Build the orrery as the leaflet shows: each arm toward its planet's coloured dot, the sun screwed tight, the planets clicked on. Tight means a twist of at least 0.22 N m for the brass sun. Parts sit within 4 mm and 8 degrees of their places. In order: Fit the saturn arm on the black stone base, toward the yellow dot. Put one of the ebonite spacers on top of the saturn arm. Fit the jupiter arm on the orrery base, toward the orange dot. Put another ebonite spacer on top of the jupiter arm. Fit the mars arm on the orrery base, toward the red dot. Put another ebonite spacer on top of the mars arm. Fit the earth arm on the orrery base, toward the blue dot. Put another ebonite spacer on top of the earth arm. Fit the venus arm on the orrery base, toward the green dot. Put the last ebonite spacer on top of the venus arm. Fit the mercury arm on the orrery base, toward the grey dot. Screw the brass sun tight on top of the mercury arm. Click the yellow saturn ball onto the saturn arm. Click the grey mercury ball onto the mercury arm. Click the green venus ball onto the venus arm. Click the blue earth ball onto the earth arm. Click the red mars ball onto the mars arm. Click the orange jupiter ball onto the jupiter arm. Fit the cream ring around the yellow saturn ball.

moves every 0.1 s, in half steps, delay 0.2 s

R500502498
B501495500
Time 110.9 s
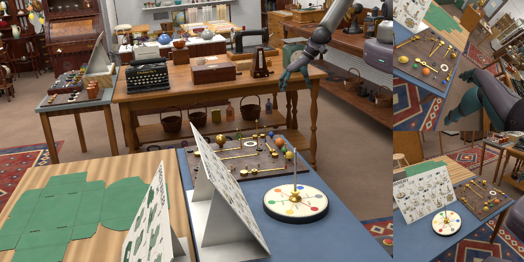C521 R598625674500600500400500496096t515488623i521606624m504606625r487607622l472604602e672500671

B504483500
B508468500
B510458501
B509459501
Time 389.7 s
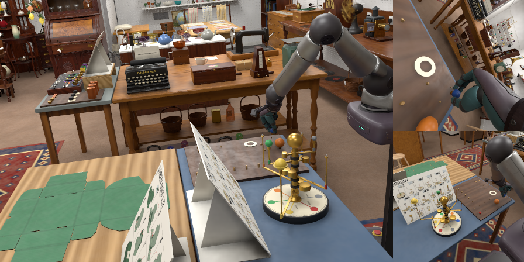C521 R570665658530594515456500590017t515530625i524561625m506562626r491540559l479540554e608549578

R511440367500456498500
R511440367500456498500
R511440367498456498500
R511440367498456500500r500501499
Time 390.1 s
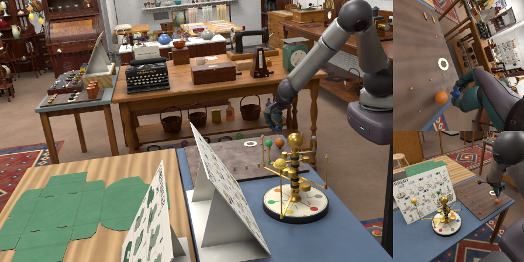C521 R571654635525594523434500575017t515530625i524561625m506562626r490541558l479541552e629540571

R513440367498456500500
R511440367500456500500
R511440367500456500500
R511440367500456498500
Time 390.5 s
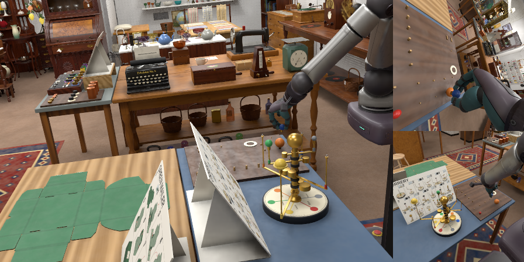C521 R573645616520594527420500560017t515530625i524561625m506562626r490542557l479541552e648532574

R511440369500456498500
R511438369500456498500
R511438369498456500500
R511438367498456500500
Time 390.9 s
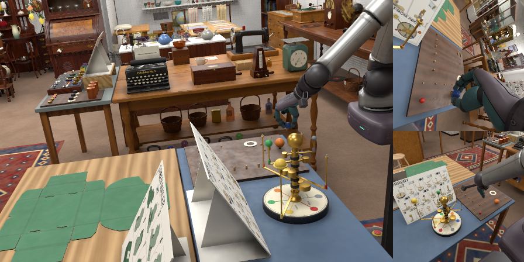C521 R574635596513594531408500539017t515530625i524561625m506562626r490542557l479541552e660527583

R511440367498456500500
R511440369500456500500
R511444375500458500500
R509460399500466500500
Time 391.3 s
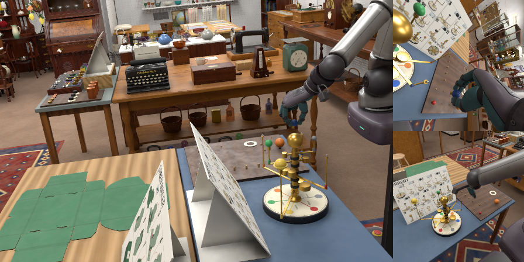C521 R575625575505594533401500516017t515530625i524561625m506562626r490542557l479541552e663524591

R507480427498476500500
R505496460498486500500
hold
hold
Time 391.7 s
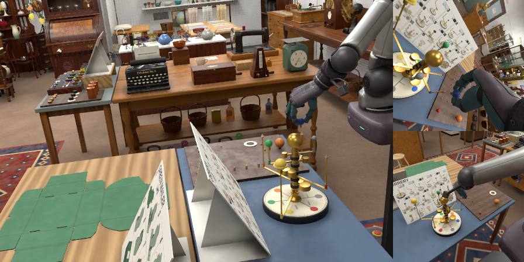C521 R576619559499594534400500498017t515530625i524561625m506562626r490542557l479541552e664524591

hold
hold
hold
hold
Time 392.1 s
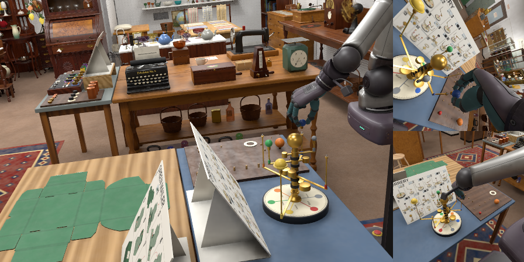C521 R576619557499594533400500496017t515530625i524561625m506562626r490542557l479541552e664524591

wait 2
R500500502
R500500502500500498500
R500502502504500496500
R500506500505500492500
R498508500507500489500
R498508500507500489500
R498506500507500489500
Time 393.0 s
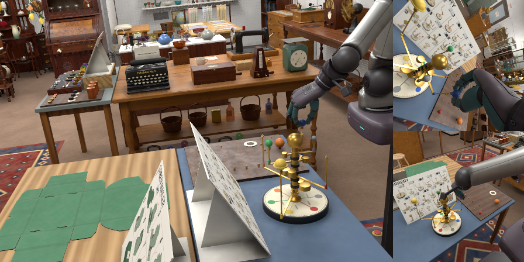C521 R576620557502593535400503496017t515530625i524561625m506562626r490542557l479541552e663525589

R498506500507500489500
R500506500509500487500
R500508500509500487500
R500510500
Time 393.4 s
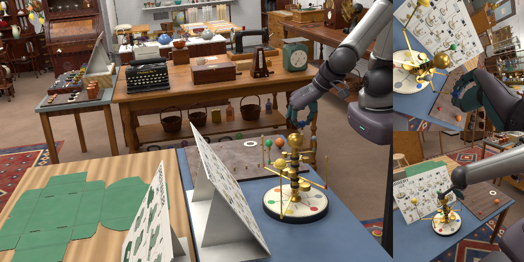C521 R576621557507592539401509497017t515530625i524561625m506562626r490542557l479541552e662526586

R498514500506500494500
R500514502
R500516502
hold
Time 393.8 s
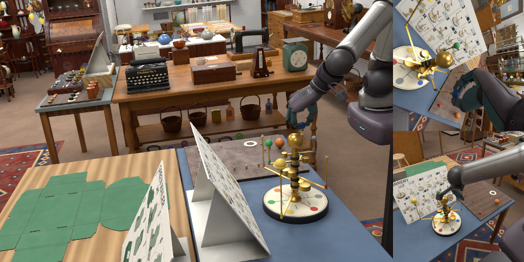C521 R576622557511590543401514497017t515530625i524561625m506562626r490542557l479541552e660527582

hold
R502504502
hold
hold
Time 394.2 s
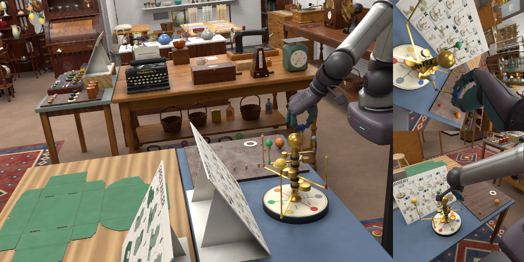C521 R576623557512589543401514497017t515530625i524561625m506562626r490542557l479541552e660527581

hold
R500504502
hold
R500506502
R502504502
hold
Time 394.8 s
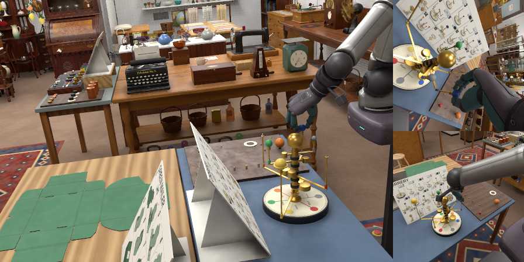C521 R576624557512589543401514497017t515530625i524561625m506562625r490542557l479541552e660527581

Rt501508498i500497500m500496498
hold
hold
Rt500504499i500499499m500498499
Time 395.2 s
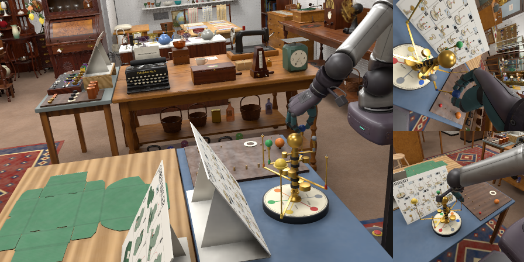C521 R576624557512589543401514497017t515530625i524561626m506562625r490542557l479541552e660527581

Rt499500500i500500499m500500501
Rt500498500i500502499m500502500
Rt500496500i499504500m500504500
hold
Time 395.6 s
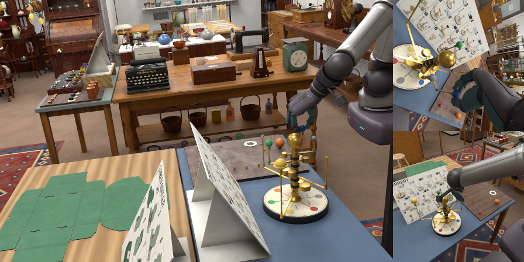C521 R576624557512590543401514497019t515529625i524562625m507563626r490542557l479541552e660527581

Rt500498500i500504500r500500501
Rt500501500r500500502l500498502
Ri500501500r500497504l501498503
R500500504496500500500r500499506l500499505
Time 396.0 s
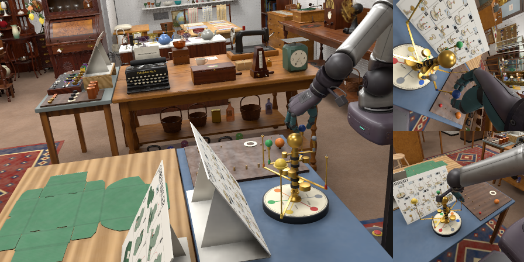C521 R576624557512590543401514497025t515526625i524566625m507566625r490542558l479541552e660527581

R502500504488498503500r500500504
R502498506480498503500r500501503l500500503
R505498508470496506500r500500502
R505498510463496509500l500500502
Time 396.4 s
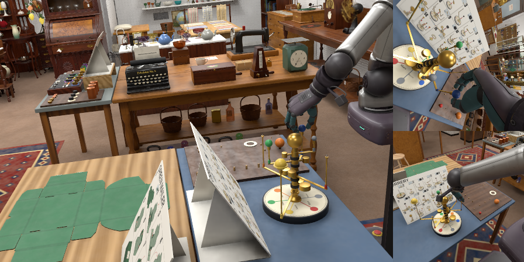C521 R576624557511591540401514496024t515527625i523566625m507567625r490541563l478539557e660526584

R503498512459496511500r500500502
R503498512457496511500r500500501
R505498510459498511500
R505498510463498509500l501500500
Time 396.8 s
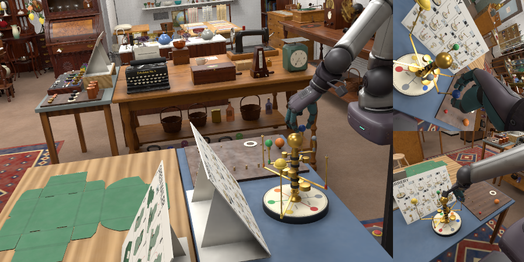C521 R576624558506597523401508492024t515527625i523566625m507567625r490541566l478539559e661523595

R505500508470500508500
R504500506480500505500
R502502504488500503500
hold
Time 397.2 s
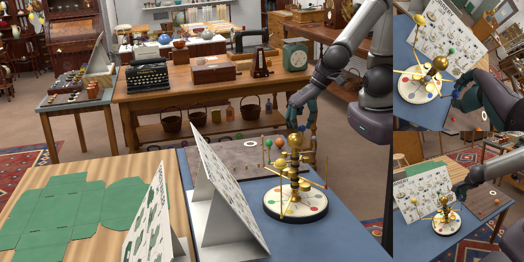C521 R576623558501600504400501490024t515527625i523566625m507567625r490541566l479539560e662521605

hold
hold
hold
hold
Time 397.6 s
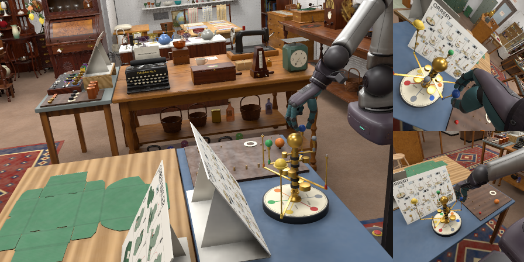C521 R576624558500600500400500490024t515527625i523566625m507567625r490541566l479539560e662521606

hold
R500500504
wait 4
Rt500506500i500495500m500495500
hold
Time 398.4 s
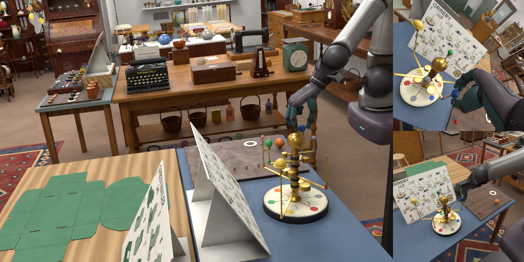C521 R576623558500600500400500490024t515527625i523566625m507567625r490541566l479539560e662521607

Rt500506500i500494500m500494500
Rt500503499i500498499m500499499
Rt501511497i499495499m499496498r500500499l500500499
Rt502520493i499492497m499492496r500500497l500500497
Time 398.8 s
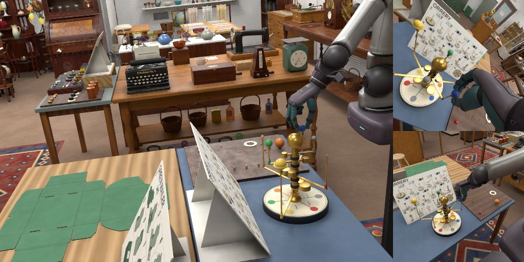C521 R576623558500600500400500490017t515530625i524562626m507563626r490541566l479539560e662521607

Rt502524491i498488496m499489496
Rr500500497
R500506502i498488496m500490496r500500497l501501498
R500514502l501501498
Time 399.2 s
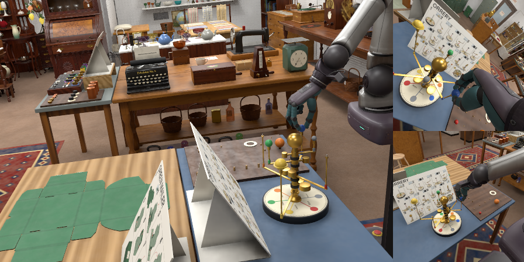C521 R576623558500600500400500490012t515534624i524561625m505561625r490541562l479539557e662521607

R500520502r500500497l501501498
R502524502i498489496r500500497l500500498
R502524502
R502524502t503522492r500501497l500500498
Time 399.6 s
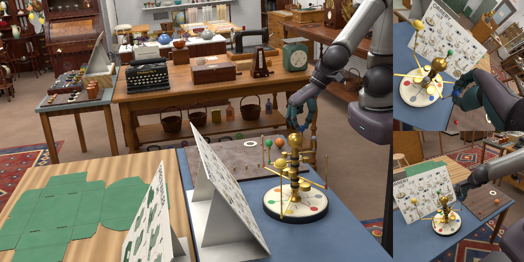C521 R576624558500600500400500490012t515534624i524560625m506561625r490541560l479540554e662521606

hold
hold
Ri498490497r499501499l500501499
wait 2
R502514500
R502508500
R500504500
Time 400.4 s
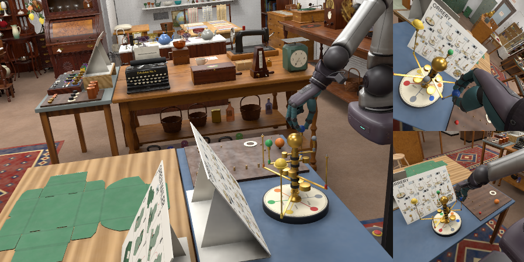C521 R576624558500600500400500490012t514534624i524560625m506561625r490542556l478541552e662521605

R500500502
R500498502
R502498502
R502498502
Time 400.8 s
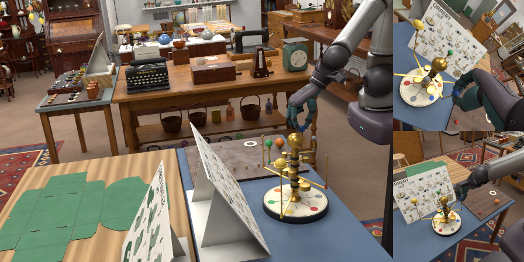C521 R576623558500600500400500490012t515534624i524561625m506561625r490542556l478541552e662521607

hold
hold
hold
Rt502520492m500488494r500501499l500501499
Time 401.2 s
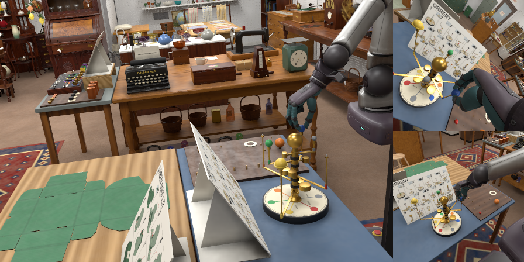C521 R576623558501600500400501490011t515535624i524561625m506562626r490543556l478542551e662521607

hold
hold
R500500500
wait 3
Rt501510497i499495498m500494497
Rt500501500i500500501m500499500
Rt500498500i500502500m500502500
Rt500496500i500504500m500505500
Rt500490500i500510500m500510500r500499502l500499501
Rt501489500i500509500m500509500r500498506l501497503
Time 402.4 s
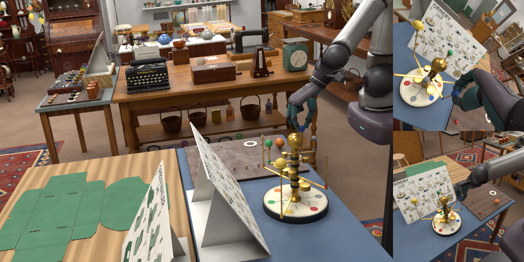C521 R576623558500600500400500490015t514533624i524562626m506563626r490543556l478542551e662521607

Rt501493500m500505500r500499504l500498504
Rm500500499r500497504l501498506
Ri499500500m500499500r500499505
Rm500499500l501500504
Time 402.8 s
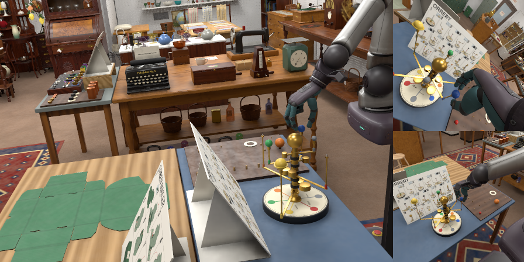C521 R576623558500600500400500490034t515523624i524571626m506572626r490541560l478540554e662521607

hold
Rr500500502l500500502
R500490504
R500468504r500500501
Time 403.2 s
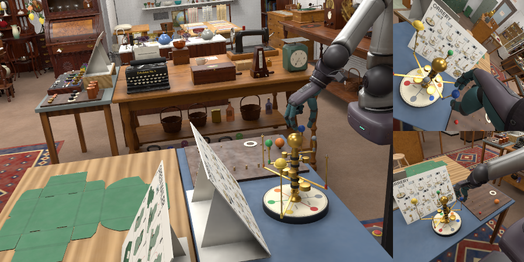C521 R576623558500600500400500490033t515523624i523571626m506571625r490540565l479539559e662521607

R503456514502508500500
R504460528504522500500
R505474544506536502500
R504488556508546501500
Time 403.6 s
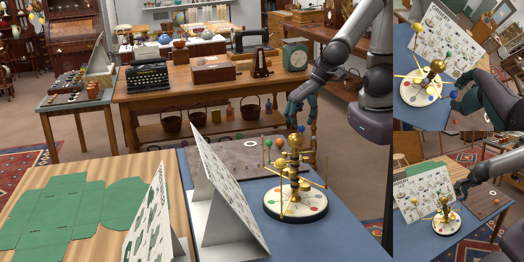C521 R576618559501600500400501492033t515523624i523571626m506571625r490540566l478539560e662521613

R504498560508548499500
R504508564508550499500
R504518564508550497500
R504526564508552497500
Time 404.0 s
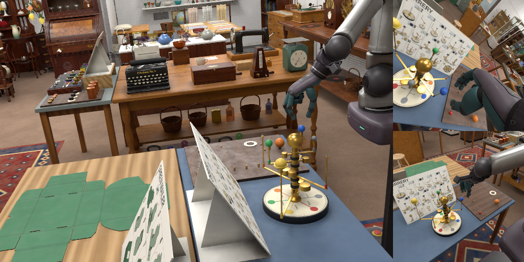C521 R577616567501600504401500515033t515523624i523571626m506571625r490540566l478539560e662521615

R504536564508552497500
R504546564508552497500e501504426
R504556564508550495500
R504564562508550495500
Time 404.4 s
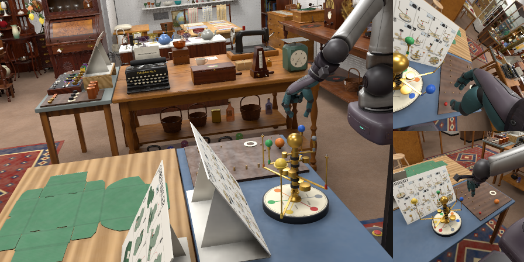C521 R577620577504600507409500542033t515523624i523571626m506571625r490540566l478539560e661521608

R504572564508550495500
R504582564508552495500
R504592562506548494500
R504604558506546494500
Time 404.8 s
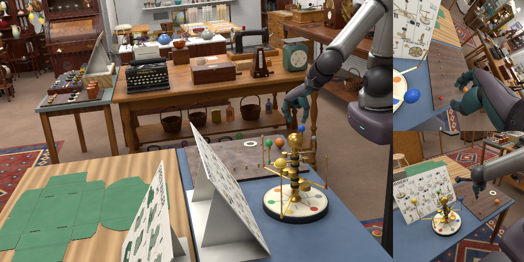C521 R578630586508599509424500565033t515523624i523571626m506571625r490540566l478539560e660524590

R503610550504538496500
R503614538502528498500
R502610526502518498500
R501604514
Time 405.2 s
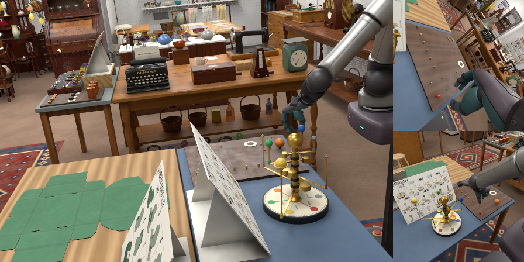C521 R579646595514599510441500581033t515523624i523571626m506571625r490540566l478539560e650533571

R503594508
R502582504
R502562504
hold
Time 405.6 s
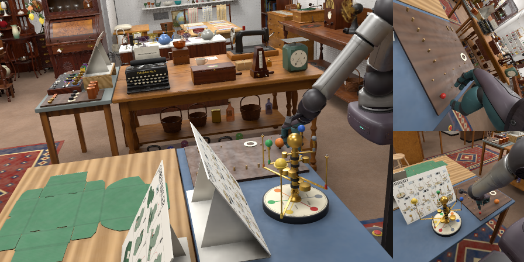C521 R579662597515598510446500584033t515523624i523571626m506571625r490540566l478539560e641542560

R502518502
hold
hold
hold
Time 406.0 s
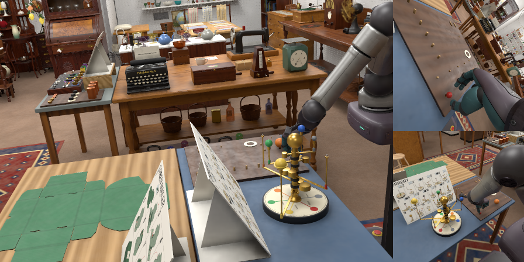C521 R579668597515598510446500584033t515523624i523571626m506571625r490540566l478539560e639546557

R502518502t500499500i500499500
R502534502498500502500t500505499i500496499m500497499r500500499l501500499
R502546502t500502500i500498500m500498500r500501500l501500500
R500546502t500507499i500496499m500496499r500500499l500500499
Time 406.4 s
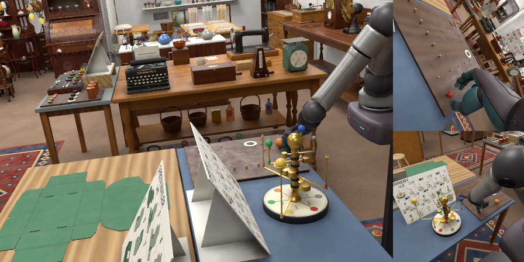C521 R579670597515598509446500584032t515523624i523570625m506570625r490540566l479539560e638547556

R502532502t500498500i500501500m500501500r500500501l500500501
Rt500499501m500501500l500500501
R502508502l500500501
hold
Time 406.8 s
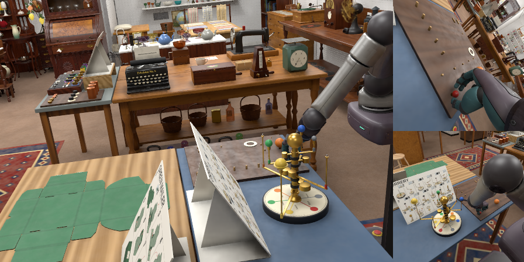C521 R579675597514599509446500584028t515525624i523568625m506569625r490540566l479539560e635552553

Rl500500499
hold
Rt500506499i500496500m500496500
Rt500506499
Rt500505500m500495500
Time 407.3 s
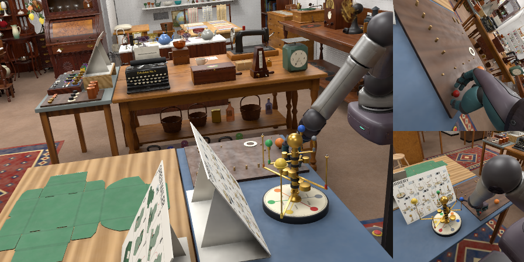C521 R579676597514599509446500584028t515526625i523568625m506569625r490540566l478539559e635552552

Rt500503500i500496500m500495500
Rt500502500i500496500m500496500
Rt500503500i500496500m500495500
Rt500503500i500496500m500495500
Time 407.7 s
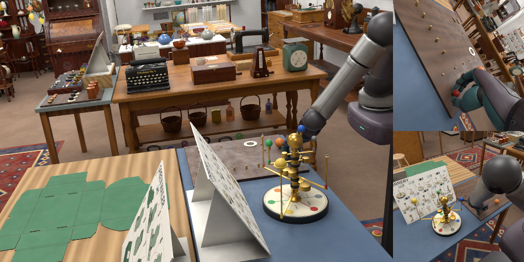C521 R579676597514599509446500584016t515531624i523563625m506562625r490540566l478539559e635552552

Rt500501500i500496500m500495500
Rt499499500i500496500m500501500
Rt500503499i500500499m500499499
Rt500509498i500499499m500497498r500500498l501500499
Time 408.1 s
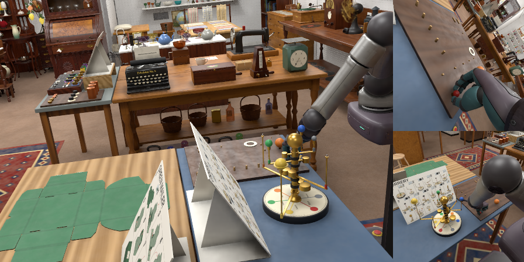C521 R579675597514599509446500584014t515530625i524559626m506560626r490540566l478539559e635552552

Rt501507499i500500499r500500497l501500497
R502500500
R500490502i499498500r500500497l500500497
R500476502r500500497l500501498
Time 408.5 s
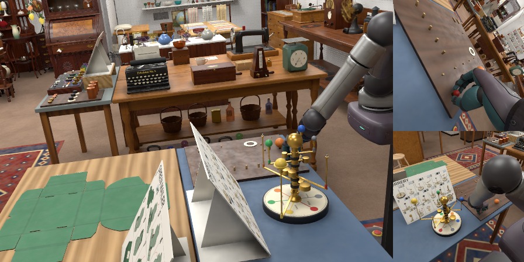C521 R579675597514599509446500584013t516533625i524560625m506560625r490540564l479539557e635552552

R500450502
R502426502
R502396502t500505498r500501499l500501499
R502376502
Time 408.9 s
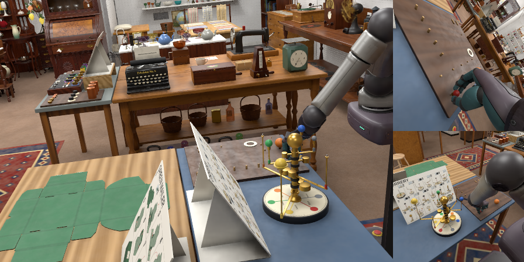C521 R579669597514599509446500584013t516533625i523560625m506560625r490540561l479540555e638547556

R504362496t500506498i500497499r500501498
R503358488500496500500m500496499l500500499
R504362470500490500500r500501498l500500498
R505368450502482500500t500507498
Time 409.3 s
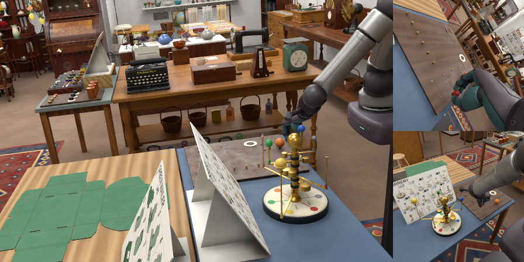C521 R579649596514599509446500584012t516533624i524560625m506560625r490541560l478541554e650534570

R505384423502472500500r500501498
R507398401502466500500
R506414383500460500500
R507426373500456500500
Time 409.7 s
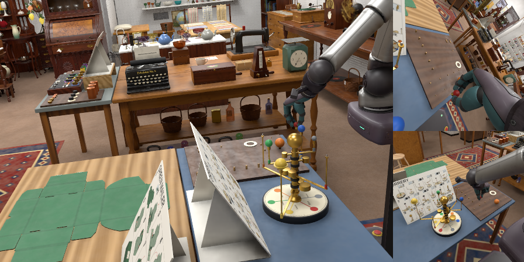C521 R579628584512599511434500575012t516533624i524560625m506560626r490542557l478541552e660526585

R507436365500452500500
R509446363500452500500
R508456359500450500500t500505499
R508468357500450500500t500504499r499500500
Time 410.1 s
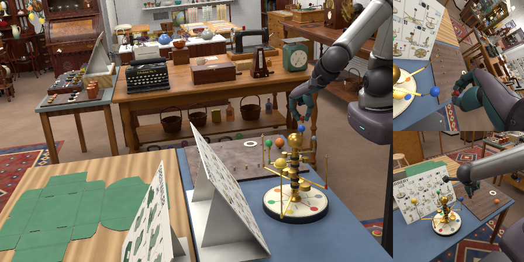C521 R580618566510599514419499559012t516533624i524560625m506560626r490542557l478541552e663524589

R508480355500450500500i499498499r500500501l501500501
R508490357500450500500t500505499
R508500357498450500500m500497499r500500501
R508508357498448500500
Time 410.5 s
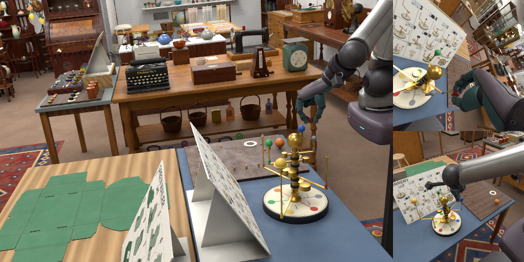C521 R581614543506598517406499535012t516532624i523560625m506559626r490542558l479541553e663526583

R508516359498450500500t500506498
R509520365498452500500t500507498m500496498
R507524393498462500500i500497499r500500499
R505526423498472500500l500500499
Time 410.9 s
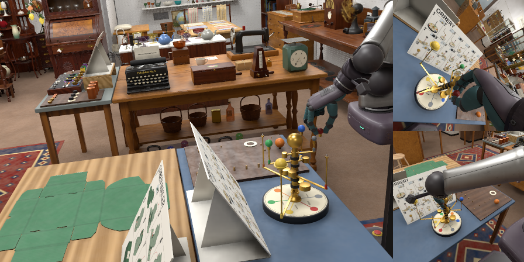C521 R582616521501598518400500509012t516533624i523560625m506560626r490542559l479541553e662530575

R503522460
hold
hold
hold
